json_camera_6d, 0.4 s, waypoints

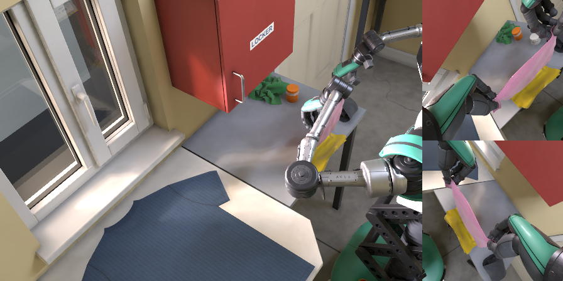R 501 -184 1676, 23 74 63, -95 2 32, 0, tips 15 43 123, 21 55 125, 4 54 124, -12 50 122, -28 52 109. L 374 -57 1577, 13 81 58, 61 40 -69, 0, tips 14 -40 125, 22 -51 126, 3 -49 126, -12 -47 121, -28 -48 109. Base. Camera 2169, -9 -67 -73
{"right": {"position": [0.501, -0.184, 1.676], "rotation": [-0.220, 0.672, -0.707, -0.948, 0.024, 0.319], "gripper": 0.000, "thumb": [0.015, 0.043, 0.123], "index": [0.021, 0.055, 0.125], "middle": [0.004, 0.054, 0.124], "ring": [-0.012, 0.050, 0.122], "little": [-0.028, 0.052, 0.109]}, "left": {"position": [0.374, -0.057, 1.577], "rotation": [0.783, -0.438, 0.442, 0.609, 0.396, -0.687], "gripper": 0.000, "thumb": [0.014, -0.040, 0.125], "index": [0.022, -0.051, 0.126], "middle": [0.003, -0.049, 0.126], "ring": [-0.012, -0.047, 0.121], "little": [-0.028, -0.048, 0.109]}, "base": [0.000, 0.000, 0.000]}

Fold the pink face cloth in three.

{"right": {"position": [0.523, -0.159, 1.679], "rotation": [-0.222, 0.664, -0.714, -0.941, 0.045, 0.335], "gripper": 0.000, "thumb": [0.016, 0.047, 0.122], "index": [0.020, 0.051, 0.124], "middle": [0.004, 0.054, 0.124], "ring": [-0.012, 0.050, 0.122], "little": [-0.027, 0.052, 0.109]}, "left": {"position": [0.396, -0.031, 1.580], "rotation": [0.785, -0.441, 0.435, 0.601, 0.371, -0.708], "gripper": 0.001, "thumb": [0.016, -0.054, 0.121], "index": [0.021, -0.044, 0.123], "middle": [0.004, -0.045, 0.124], "ring": [-0.012, -0.047, 0.121], "little": [-0.028, -0.049, 0.109]}, "base": [0.000, 0.000, 0.000]}
